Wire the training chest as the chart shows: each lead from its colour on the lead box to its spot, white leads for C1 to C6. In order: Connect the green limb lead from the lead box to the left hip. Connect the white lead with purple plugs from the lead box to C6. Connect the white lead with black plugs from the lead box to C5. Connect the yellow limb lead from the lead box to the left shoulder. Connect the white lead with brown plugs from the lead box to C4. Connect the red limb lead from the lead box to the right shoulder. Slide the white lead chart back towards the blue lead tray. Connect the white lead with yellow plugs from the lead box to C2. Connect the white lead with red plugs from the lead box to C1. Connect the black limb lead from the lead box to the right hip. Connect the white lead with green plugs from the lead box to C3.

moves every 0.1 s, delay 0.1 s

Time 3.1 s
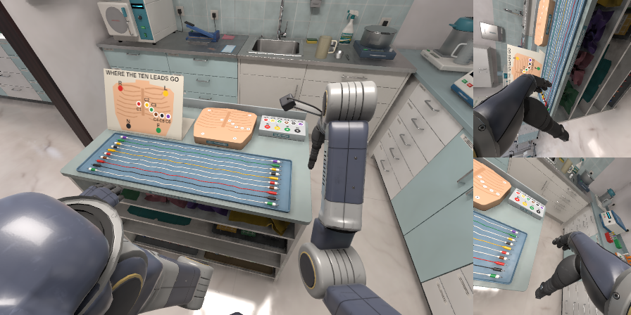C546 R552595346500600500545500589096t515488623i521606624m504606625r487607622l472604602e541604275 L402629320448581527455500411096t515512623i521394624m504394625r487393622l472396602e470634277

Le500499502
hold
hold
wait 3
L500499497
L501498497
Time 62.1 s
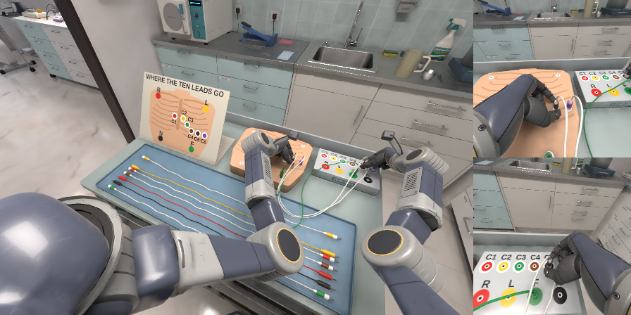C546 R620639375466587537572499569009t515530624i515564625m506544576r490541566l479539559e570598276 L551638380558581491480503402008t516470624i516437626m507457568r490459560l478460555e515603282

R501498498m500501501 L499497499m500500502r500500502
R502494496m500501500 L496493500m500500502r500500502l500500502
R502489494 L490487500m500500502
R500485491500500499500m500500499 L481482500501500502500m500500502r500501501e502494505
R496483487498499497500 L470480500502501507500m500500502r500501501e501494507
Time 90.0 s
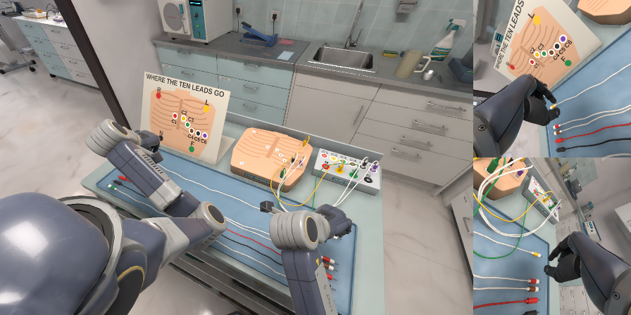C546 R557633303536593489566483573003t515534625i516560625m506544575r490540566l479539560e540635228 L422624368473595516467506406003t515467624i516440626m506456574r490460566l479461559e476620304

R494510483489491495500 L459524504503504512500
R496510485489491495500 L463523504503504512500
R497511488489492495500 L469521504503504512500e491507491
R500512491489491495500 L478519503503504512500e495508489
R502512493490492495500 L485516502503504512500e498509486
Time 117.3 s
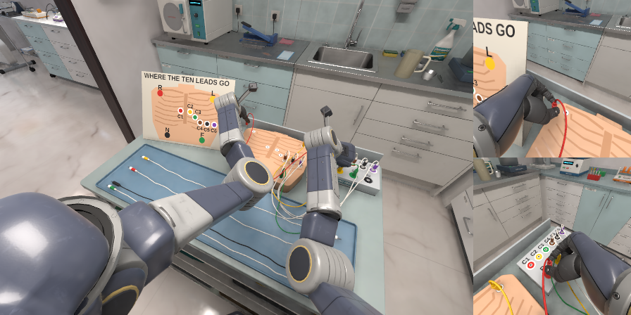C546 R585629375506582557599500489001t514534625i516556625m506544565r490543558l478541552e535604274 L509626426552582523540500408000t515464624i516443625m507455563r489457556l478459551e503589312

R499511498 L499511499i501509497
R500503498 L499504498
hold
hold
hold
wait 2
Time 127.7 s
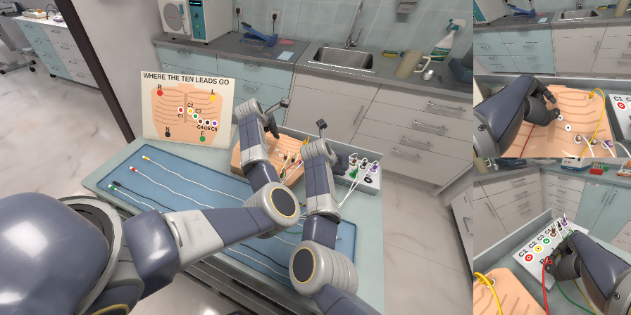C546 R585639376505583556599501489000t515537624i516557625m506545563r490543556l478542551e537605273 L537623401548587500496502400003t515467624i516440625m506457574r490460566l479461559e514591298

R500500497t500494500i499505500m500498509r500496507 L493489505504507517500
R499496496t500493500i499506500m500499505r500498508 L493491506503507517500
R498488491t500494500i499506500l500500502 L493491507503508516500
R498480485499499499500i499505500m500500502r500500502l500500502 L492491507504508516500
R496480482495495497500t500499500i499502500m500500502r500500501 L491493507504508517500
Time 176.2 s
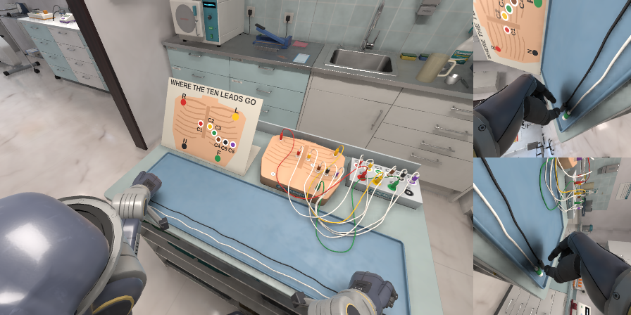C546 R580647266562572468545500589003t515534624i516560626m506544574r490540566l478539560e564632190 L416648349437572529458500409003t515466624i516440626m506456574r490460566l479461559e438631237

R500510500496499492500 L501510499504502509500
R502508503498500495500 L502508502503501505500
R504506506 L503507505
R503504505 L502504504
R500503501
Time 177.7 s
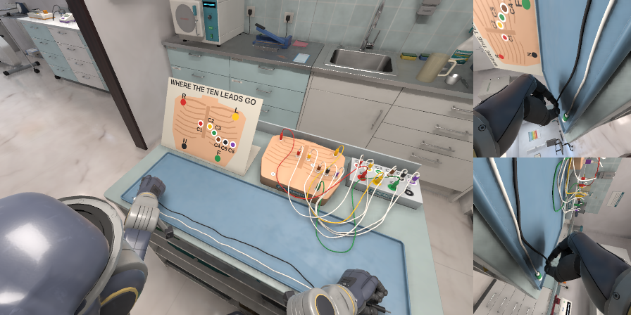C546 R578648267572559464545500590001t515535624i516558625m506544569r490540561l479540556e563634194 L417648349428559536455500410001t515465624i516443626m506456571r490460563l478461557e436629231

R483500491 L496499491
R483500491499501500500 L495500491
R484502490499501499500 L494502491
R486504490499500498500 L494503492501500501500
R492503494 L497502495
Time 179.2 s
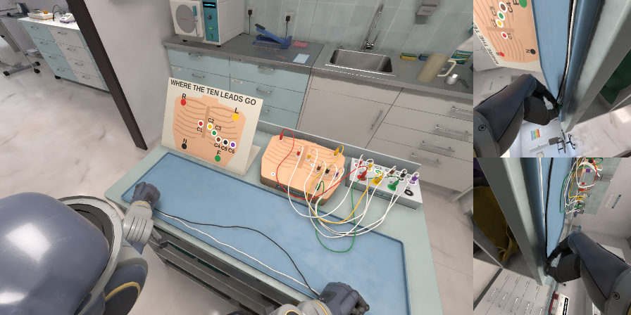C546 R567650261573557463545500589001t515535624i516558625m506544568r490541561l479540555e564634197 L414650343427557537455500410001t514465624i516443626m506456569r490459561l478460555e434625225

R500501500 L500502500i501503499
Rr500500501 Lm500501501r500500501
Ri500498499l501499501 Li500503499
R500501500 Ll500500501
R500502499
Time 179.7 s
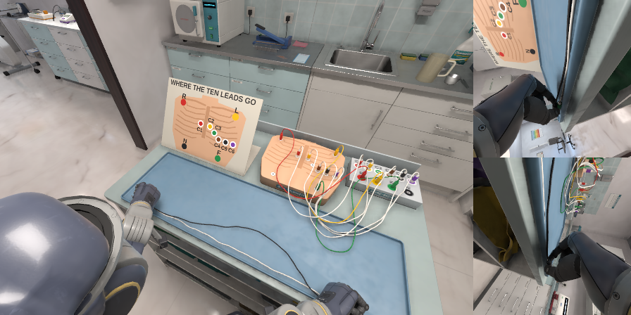C546 R567650261573557463545500589001t515534625i516558625m506543570r490541562l479540556e564634197 L414650343427557537455500410001t514466625i516443626m506457570r490459562l479461556e435625225

R500502499m500500501
hold
Lm500500501
hold
hold
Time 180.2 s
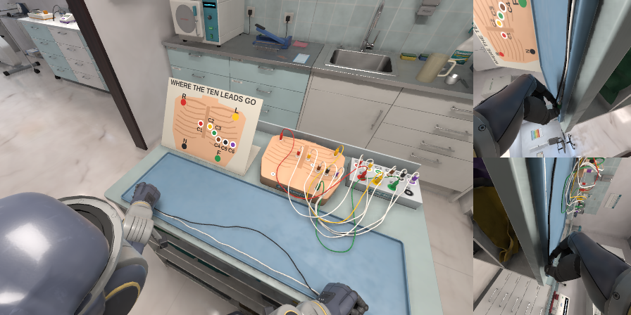C546 R567651261573557463545500589001t515535625i516558625m506543571r490541563l479539557e565634197 L414650343427557537455500410001t514466625i516443626m506457571r490459563l479461557e434625225

hold
R501500500
hold
hold
R499490503501500501500t501503499i501497499 L504491498499500499500t502495499i501505499r500500501
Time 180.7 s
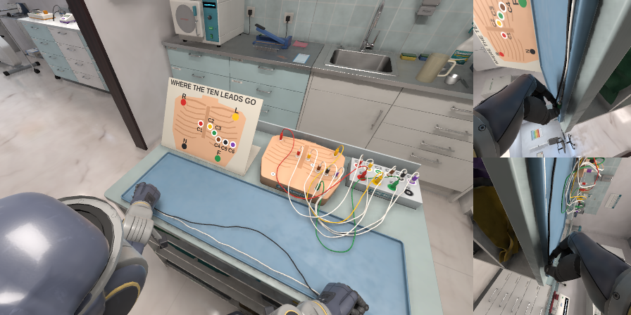C546 R567651261573557463545500589001t515535625i516558625m506543571r490541563l479539557e565634197 L414650343427557537455500410001t514466625i516443626m506457571r490459563l479461557e435625225

R498479506502500503500t501505498i501495499m500500498r500500499l500501499 L510480498499499498500t502490497i501509497m500500499r499500500l500500499
R502469512505501507500t500506498i501494499m500500497r500501498l500501498 L518470500498498493500t502489496i502511496m500500497r500500497l500500498
R510464518508502512500m500500497r500500497l500500498 L525465501496498487500t501493498i501507498
R518464524509503514500i501494498m500500497r500500497l500500498 L533465503496498485500m500500497l501499498
R524467528509502513500r500501498l500501498 L539468504496497485500t501491497i501508497m500500497r500499498l501499498
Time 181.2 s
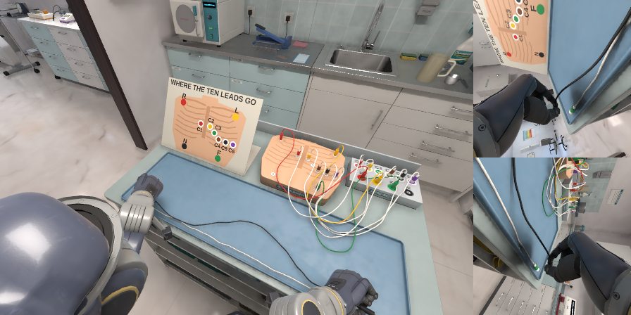C546 R568639267566568467546498589000t515535624i516557626m506543568r490541561l479540555e559636201 L421639343433567533457502410000t515465624i516444626m506457569r490459561l479460555e436628231

R528471530509502512500t501507498i501493497m500501498r500501498l500501498 L542471506495497485500t501490497i502510496m500500497r500499497l500499498
R531474531509502512500t501509497i501491497m500501498r500501498l500501498 L543474507495497486500t501488496i502511496m500500497l500500498
R534478532508501511500t501510497i501490497m500501498r499501498 L544477508496497487500t501487496i502512496r499499498l500499498
R535480532508501511500t501512496i501489496m500501497r499501498l500501498 L545479509496498487500t501488496i501510496m500499498r499499498
R535482532508501511500t501513496i502487495 L545481509496498487500t501490497i501509497m500499498l500499499e552490543
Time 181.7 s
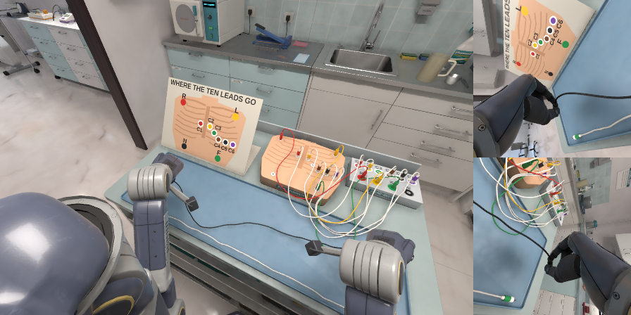C546 R583624284546586477551496586000t515536624i516557625m507544565r490542558l478541552e544637222 L445624346453585524463506407000t515465624i516444625m506456565r490458557l479459552e461637260

R535484532508501510500 L545482509496497488500t501493498i501506498m500499499
R536486533508502510500 L546484509496497488500r500500501
R536487533508502510500 L546485510496498487500m500500501l500501501
R536488532508501510500 L547486510496498486500
R537490532508501511500 L546488511497498486500
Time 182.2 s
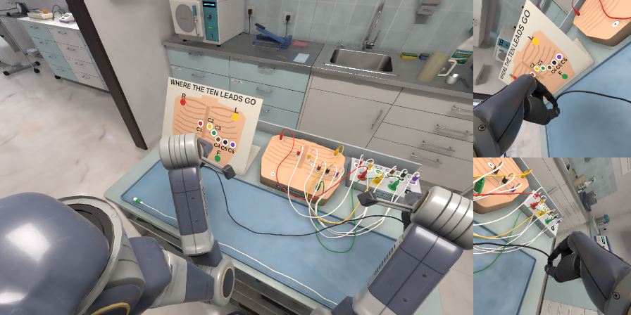C546 R603615303526596489554495584000t515536624i516556625m507545563r490543556l478542551e544627252 L471615351474595515469507405001t515465624i516443626m506455564r490458557l478459552e484630278

R537492533508502511500 L546490511497498487500
R537493533508502512500 L546491511496497486500i501508497m500500501
R537495533509502513500e524469527 L547493511496497485500i501507497e524483503
R537498533510502513500e525469523 L546495512496497484500t501492498i501508497
R536501532510502513500 L543498511496497483500t501493498i501507498m500500499
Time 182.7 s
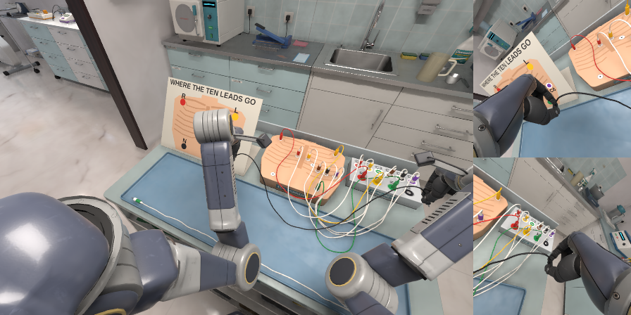C546 R623611321503600503558496581000t515536624i516556625m507545563r490543556l478542551e557610270 L498610358499600507475507403001t515465624i516443625m506455565r490458557l478459552e498620282

R534503530510503514500 L540502511496497483500t501492498i501508498
R530507527510503515500 L535505510495497483500t502490497i502510497r500500499l501499499
R526510524510502515500 L529508509495497482500t502489497i502511496m500500499r500499499
R521514519511502514500 L523512507496497482500t502487496i502513495
R517517515511503514500 L518515506496497483500t502486496i502514495r500499499
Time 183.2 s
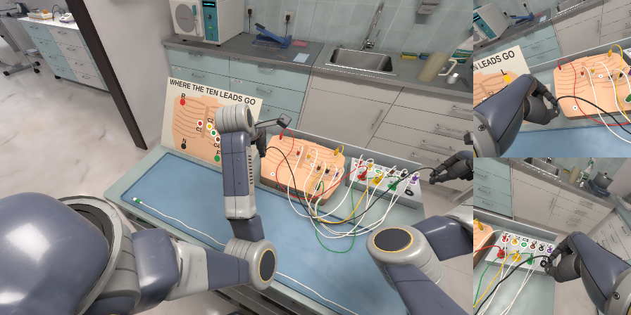C546 R641613338477595521563498578000t515536624i516556625m507545563r490543556l478542551e573595276 L521612363531595498483504402000t515465624i516444626m507455564r490457557l478458552e504615281

R512522512510503514500 L513519505496497483500t501487496i502512496m500500499
R508525509509502514500 L510523504496497484500t501489496i502510496
R504529506505501509500 L505527503497498490500t501490497i501509497
R501529504502501503500 L502528501t501493498i501506498e493509489
R498525501 L501524500m500500501r500501501
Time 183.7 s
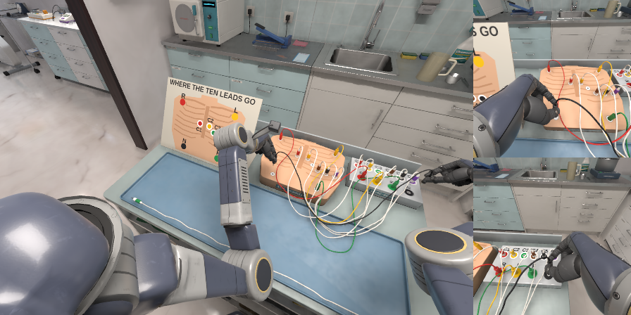C546 R648624345457582537566500575000t515536624i516556625m507545563r490543556l478542551e584592272 L530623366556582493488500401000t515465624i516444625m507455563r490457556l479458551e501619276

R498518500t502511497i502489496r500501499 L499518500m500500502l500501501
R498510499t501507498i501493498 L498509500t501493498
R498503499t501506498i501495498m500500501r500500501
Rm500499501l501499501
L499499499
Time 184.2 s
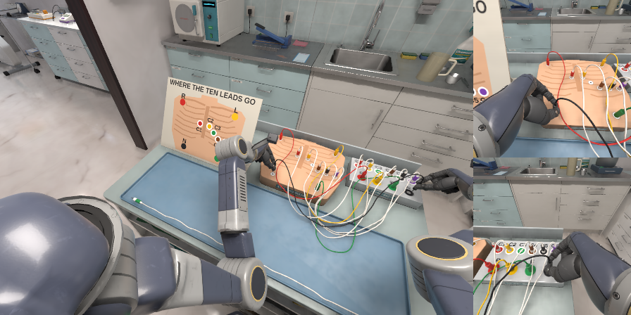C546 R648633345457582538566500575001t515535624i516557625m507545563r490543556l478542551e585595271 L530631367557582493488500401001t515465624i516443626m507455565r490458557l478459552e499622273

Rt501506499m500499501l501499501
hold
R498499499
R497498498
L498499499
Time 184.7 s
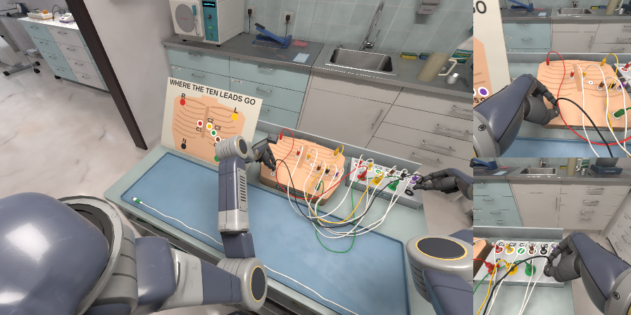C546 R648633345457582538566500575000t515535625i516557625m507544565r490543557l479541552e585595271 L530631366557582493488500401001t515465624i516443626m507455565r490458557l478459552e499622273

hold
hold
hold
R498501500501500500500 L499503500500500497500
R498503500502500501500 L499505501500499496500
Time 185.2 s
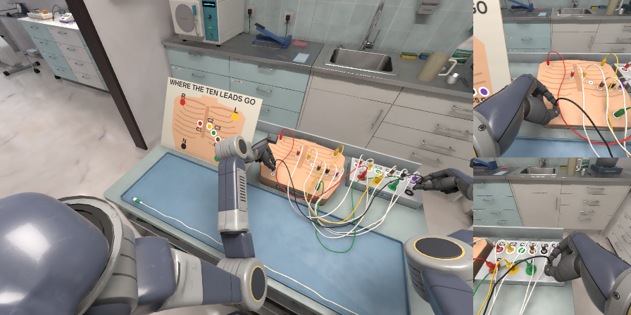C546 R647633345457582538566500575000t515535625i516557625m507544565r490543557l479541552e584595271 L530631366557582493488500401001t515465624i516443626m507455565r490458557l478459552e499622273

R498504500502500501500 L500504500500500497500
R499502499 L500503499
R498502499 L499503499
R498502499 L498503499
R498503499 L498503499
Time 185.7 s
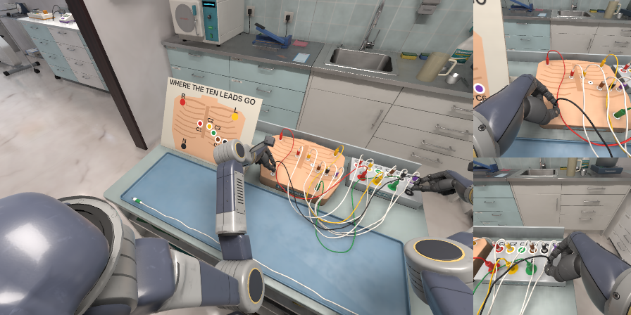C546 R647635345456580540566499575000t515535625i516557625m507544565r490543557l479541552e584596270 L530634367560580493488500401001t515465624i516443626m507455565r490458557l478459552e497623272

R499503499 L499503500
hold
hold
L499500499
hold
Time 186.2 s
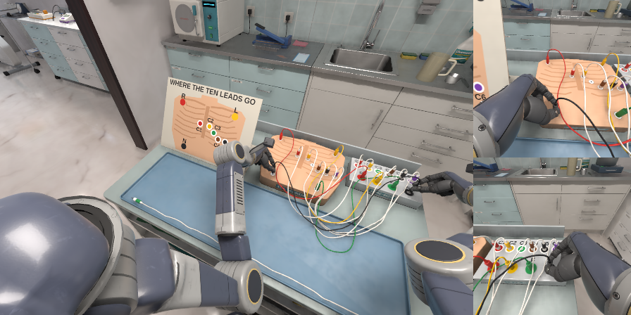C546 R647636345456580540566499575000t515535625i516557625m507544565r490543557l479541552e584596270 L530635367560580493488500401001t515465624i516443626m507455565r490458557l478459552e497624272

hold
hold
R499502499t501510497i501490497r500499501l500500501 L499503499t502489497i501511496r500500501
R499505499t502514495i502487495r500499500 L499505499t502485495i502515494r499500500
R498506499i502486495m500501499r500500499l500501499 L499507500t503483494i503517493m500500499r500499499l500499499
R498508499t501517493i503483493r500501498 L499508500t503480493i504519492
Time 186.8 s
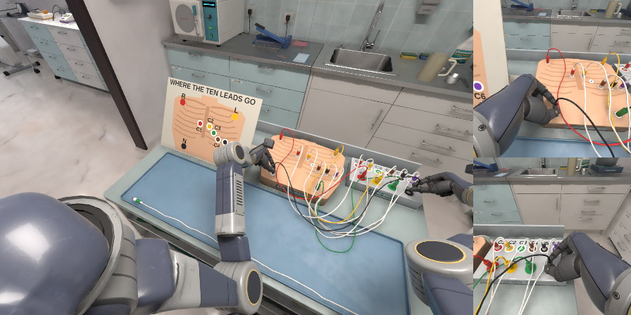C546 R648637345456580540566499575000t516536624i516557625m507544565r490542558l478541553e585597270 L530636367560580493488500401000t516465624i516444625m507455565r490458558l478459552e497624272

R498508500t502520492i504480491m500501499 L499508499t503477491i504522490
R498509499t501523491i504478490m500500499 L500509499t501475490i501526487m500500499r500500499
R498510499t502525489i505475488 L501509500t501472488i497528484
R498511500t502528487i505472486 L500510500t503470486i503531482
R498509500t502530486i505471484 L499508500i505530483
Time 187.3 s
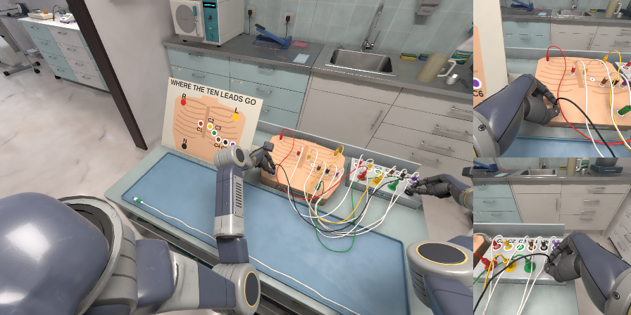C546 R648639346456580541567498575000t516537624i517556625m507545563r490543556l478542551e586597270 L531638367561579494488501401000t516464624i517444625m507455563r490457556l478458551e496625272

Rt502529486 Lt504469486
hold
hold
R498504499t501524490i504476489 L499504500t503474489i504525488
R498501499t500516494i502483493 L499502499t502482493i502518492
R498501499t500506498i501494498 L499502499t501494498i501506498
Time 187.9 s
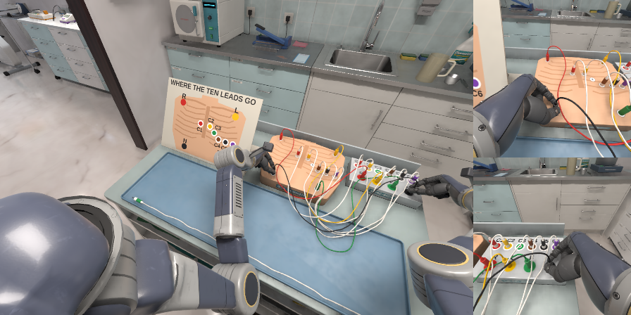C546 R648640346456580541567498575000t516537624i517556625m507545563r490543556l478542551e586597270 L531638368561579493488501401000t516464624i517445625m507455563r490457556l478458551e496625272

Rt501499500i501500500 L499502499t501501500i501500500
Rt501498500i501502500 Lt501502500i501498500
R498501499t500497500i500503500 Lt500503500i500497500
Lt500504500i500497500
Ri500502500 Lt499503500i499495500m500500502r500501502l501502502
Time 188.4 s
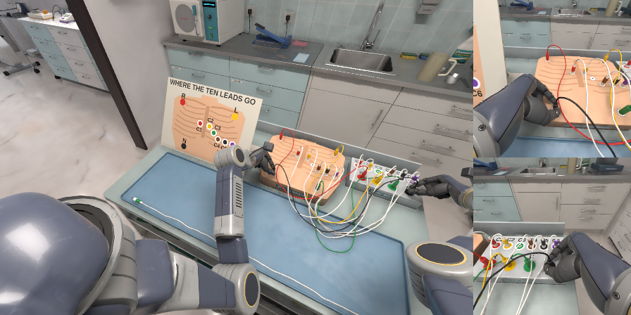C546 R647640345456580540566499575003t517534624i517559625m507545563r490543556l478542551e585597269 L530639367560580493488500401003t516467624i517442625m507455563r490457556l478458551e495625271

Rt499498500i499501500m500499503r500499502l500499502 Lm500501507r500502506l500501503
Ri499502500m500500504r500497504l501498503 Li499498500m500501505r500501504l501502506
R499497499m500497505r500498506l501497504 L498497500m500502505r500501503l500500504
R500494497t499499500m500499507r500499504l501499505 L496494500i499500500m500501504r500500502l500500502
R501486492m499500504 L490488499l500500502
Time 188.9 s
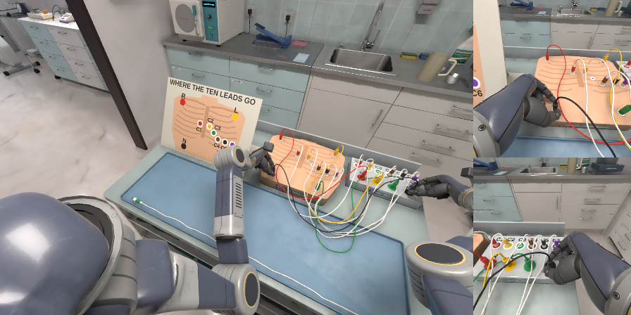C546 R647640345456580540566499575007t516531624i516562625m507544567r490540560l479540554e585597269 L530638367560580493488500401008t516470624i516437625m507457569r490459561l478460556e495625271

R499480487499500499500m499501504r500500502l500500503e494498505 L483482498500500501500r500500502
R491479479496498493500i499500500r500500502e482505507 L473479496502502507500m499499502r500500502
R482480473492497488500t500503500i500497500m500500503r500500503l500500502 L464481493504503513500t499497500i500503500m499499502r500501503l501501502
R473484468490497486500i500497499 L457485490505504516500t500496499i501504499e496500509
R466487464490496486500t500502500i500498500 L452489488505505516500t499497500i500503500e494502509
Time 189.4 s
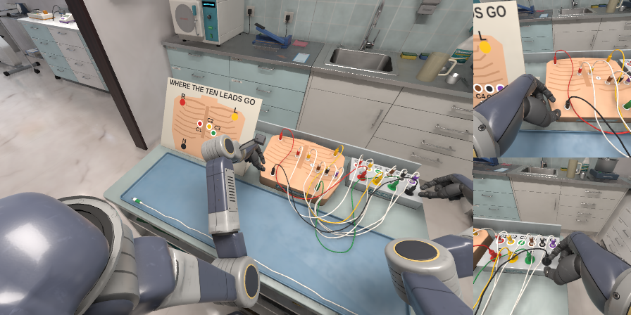C546 R644631336464587534565497576006t515531624i515562625m506543573r490540564l479539559e576601272 L518630365551586495486502401007t515469624i515437625m506457573r490459564l478461559e495624275

R463492463491496487500t500501500i500498500 L451492486504504515500t500497499i500503499
R462495463491497488500t500505499i501494499m500500498r500500498l500500498 L450495485504504515500t500500501i500500501
R461498463491497489500t500501500i500499500m500501500r500500501l501500500 L450497486504504514500t500497499i500503499l500499499
R461499463492497490500t500505499i500496499m500500499r500500499l501500499e470526476 L450499486504504513500t500502500i500499500l500499500
R461501463492497490500t499497501i499503501m500500501r500500501l500500501e471525472 L451501485503504513500t500501500i500499500
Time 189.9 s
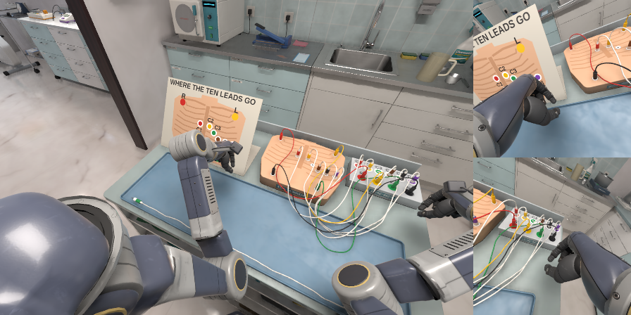C546 R626627316486597517560495580000t516536623i516557624m506543573r490540565l479539559e556617264 L491626359524597501478506403002t515466624i516441625m506457574r490460566l479461560e489627278

R460503463492497490500m500500501r500500501e474525466 L451503485503503513500
R460504464492497490500 L451504485504503513500
R461505464492497490500t500499500i500502500 L451504485504503513500
R461506464492497490500 L451505485503503513500
R461507464492497490500 L451507485504504513500
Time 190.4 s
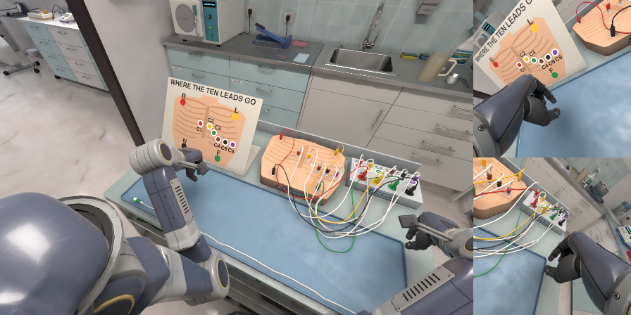C546 R605628296506600503555494583003t515534624i516559625m506544574r490540566l478539560e543631243 L462628351500600507470507405003t515467624i516441625m506456574r490460566l479460560e478632277

R461508463492497490500 L451508485504504513500
R462509463491497489500 L452509486504503514500
R463511464491497488500 L453511487505504516500
R465514465490497487500 L455513488505504516500
R470516468490497486500 L459515490505504516500
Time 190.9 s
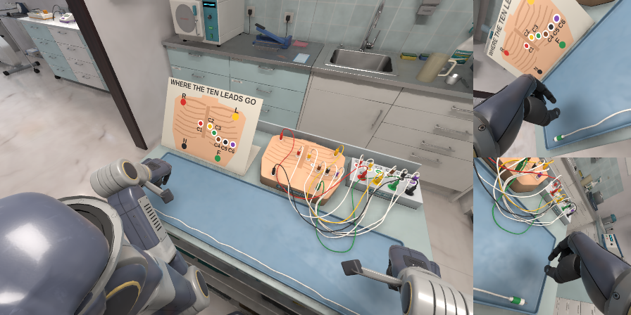C546 R585632276527596489549496587003t515534624i516560625m506544574r490540566l478539560e552637203 L434633345474595516461505408003t515467624i516441625m506456574r490460566l479460560e467636269

R476517472490497486500 L465516492505504517500
R485518479490497486500 L473517496505504517500e458494440
R493518486490497487500 L482516499505504515500
R497512492494498492500 L491510499
L498503499502501502500
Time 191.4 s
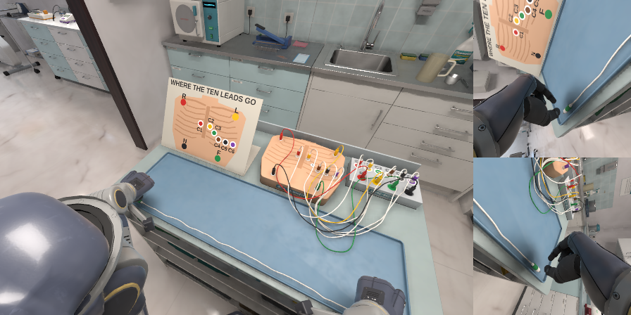C546 R575641263552581475543499590003t515534624i516560625m506544574r490540566l478539560e569630189 L416641342448581527454500411003t515467624i516441625m506456574r490460566l479460560e449635243

L501500500501500501500
hold
hold
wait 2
R501500499
L501499499
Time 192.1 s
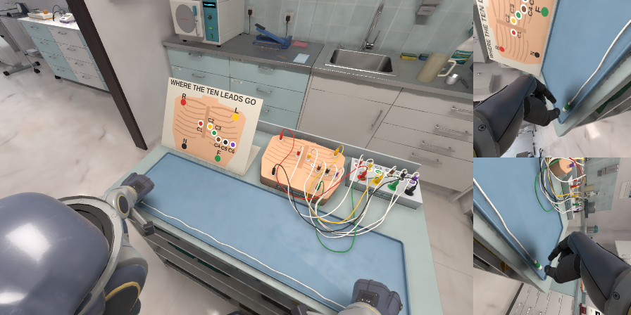C546 R575642262554580474543500590003t515534624i516560625m506544574r490540566l478539560e570630188 L415642342447580528453500412003t515467624i516441625m506456574r490460566l479460560e447634240

R501500500
L500500499
R500500499
hold
R502505499499500497500e505499501 L499504501501500502500
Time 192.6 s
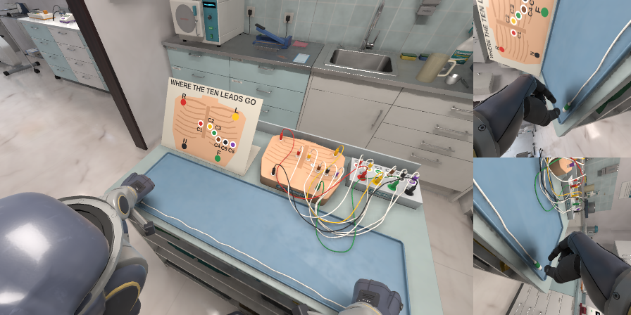C546 R575642262554580474543500590003t515534624i516560625m506544574r490540566l478539560e570630188 L416642342447580528453500412003t515467624i516441625m506456574r490460566l479460560e446634240

R505514499496500493500e508498501 L497513504503500507500
R506518499495500490500 L496518505505499510500
R505517499495500489500 L497517503506499511500
R502514499495500489500 L499514501506500510500
R500511500496500491500 L500511500505500509500
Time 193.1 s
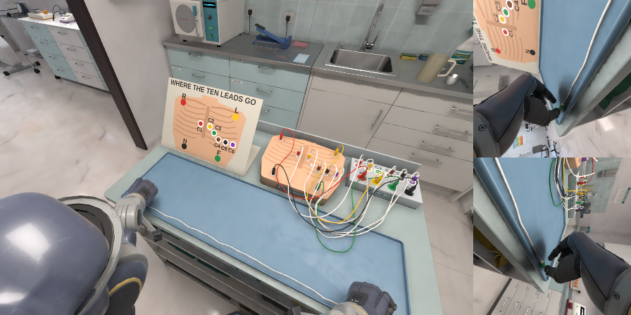C546 R578649261566568468543500590003t515534624i516560625m506544574r490540566l478539560e573629189 L414649344435568533454500411003t515467624i516441625m506456574r490460566l479460560e442630232

R500509502497500494500 L502509501504500507500
R503508505 L504507504
R504506505t504498501 L503505504
R502504503500500500500t506500501
R501504501t508501501 L501503500i499497501
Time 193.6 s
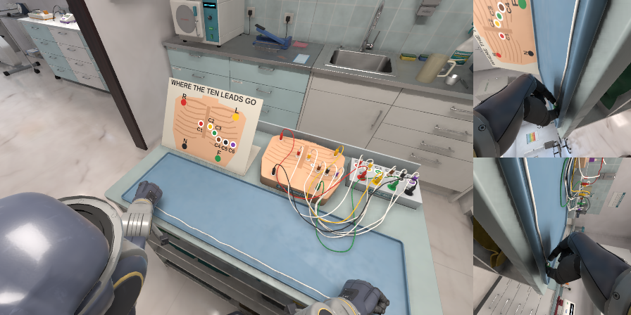C546 R579652264571561466543500590005t510532624i516559625m506544574r490540566l478539560e571631192 L415652346430561537454500411003t515467624i516442625m506456574r490460566l479460560e444629229

Rt506502500i500499501 Li500501501
Rt505502500i500498501 L500503500i500502501
R501502500i500497501 L500502500i500499500
R501497500499500500500i501495500 L500497500499499501500t500497499i500499499m500500499r500500499l500500499
R500491500499501499500t504503500i501493500 L500491499500499501500t500496499i500501499m500500498
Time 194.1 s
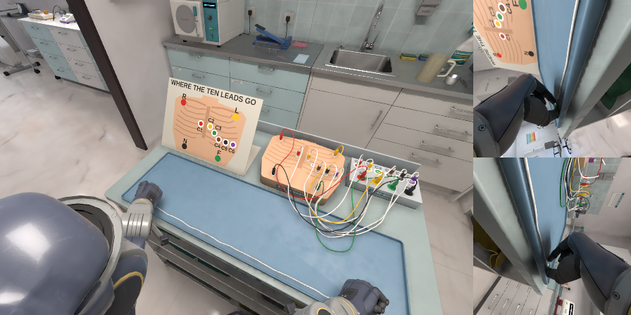C546 R579652264572561466543500590005t511530625i516557626m506544574r490540566l478539560e571631192 L415652346430561536454500411003t515467624i516442625m506456574r490460566l479460560e444629229

R497489495499501499500t503505499i500497499r500500499 L499488494501500502500r500500498l500500498
R493492488499501498500t501505499i500498499m500500498l501500499 L497491487501500502500
R491498484t500504499r500500498l501500498 L494497482501499502500t500498500m500500499
R491502484499500498500t500504500i500498500m500500501r500500501l501500500e503497494 L494502481501499502500r500499499
R494505490t500503500r500500501l500500501e498499494 L496505489
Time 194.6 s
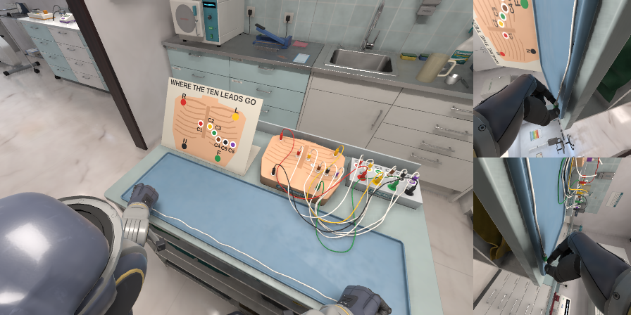C546 R576649259573558464544500590000t515536624i517552625m506544573r490540565l479539558e572631192 L413649340427558536455500411002t515466624i516442625m506456572r490460564l478460558e443626224

R498506496t500503500m500500501e496500496 L499506497
R500504500t500504500i500499500 L500504500
Rt500504500
Rt500505500
Rt500503499i500497499m500500499r500500499l500500499
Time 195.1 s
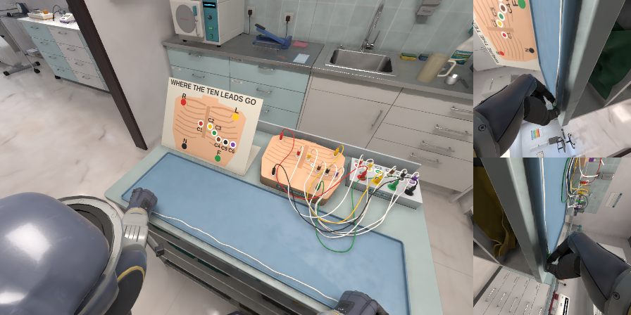C546 R575650257574557464544500590000t515539625i517551626m506544574r490540566l479539560e571630190 L412650338427557537455500410002t514466624i516442625m506456572r490459563l478460558e443624220

R501501500501500501500
R501497502503500506500t500500499i500499500
R501491504504500510500t500497499i499505500
R502485507506499512500t500495500i498512501m500500501r500500501l500500501
R502482508506499512500i499509500 Lt502498500
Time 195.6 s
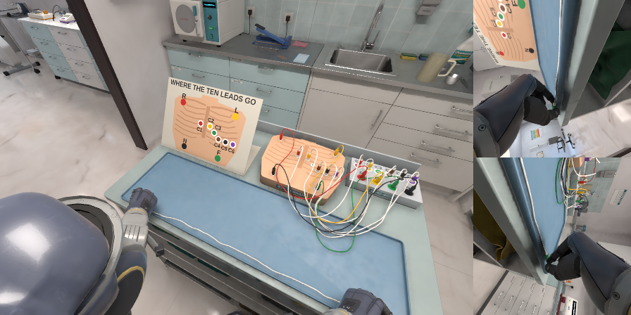C546 R575648258567566467544500590000t515537624i517552626m506544573r490540565l479539559e570630189 L412650338427557536455500410002t514466624i516443625m506456572r490459563l478460558e443624220

R502484507506499512500
R502488506506500511500
R501493502504500507500
hold
hold
